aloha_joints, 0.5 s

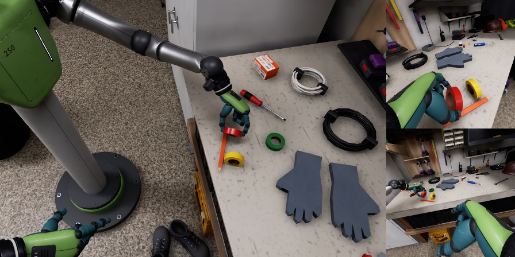R joints 17 58 17 102 98 -84 23, 481 -379 223, -6 70 -71, 100 9 0, 62, tips 15 -6 124, 15 99 126, 6 44 74, -10 40 66, -22 39 60. L joints 57 13 -38 62 44 -57 33, 756 51 72, 5 -48 -88, -100 2 -7, 36, tips 15 -12 124, 15 -80 125, 6 -45 63, -10 -42 56, -22 -42 51. Camera 763 -487 864, -15 53 -83, 96 28 1
[1.000, 0.220, -0.655, 1.079, 0.773, -0.999, 0.570, 0.37, 0.015, -0.012, 0.124, 0.015, -0.080, 0.125, 0.006, -0.045, 0.063, -0.010, -0.042, 0.056, -0.022, -0.042, 0.051, 0.294, 1.018, 0.292, 1.772, 1.709, -1.461, 0.406, 0.65, 0.015, -0.006, 0.124, 0.015, 0.099, 0.126, 0.006, 0.044, 0.074, -0.010, 0.040, 0.066, -0.022, 0.039, 0.060]

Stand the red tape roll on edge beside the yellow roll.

[0.977, 0.125, -0.510, 0.895, 0.960, -0.823, 0.529, 0.21, 0.015, -0.028, 0.122, 0.016, -0.066, 0.124, 0.006, -0.045, 0.062, -0.011, -0.042, 0.057, -0.021, -0.041, 0.052, 0.294, 1.018, 0.292, 1.772, 1.709, -1.461, 0.406, 0.65, 0.015, -0.006, 0.125, 0.015, 0.100, 0.126, 0.006, 0.044, 0.075, -0.010, 0.040, 0.066, -0.021, 0.039, 0.060]
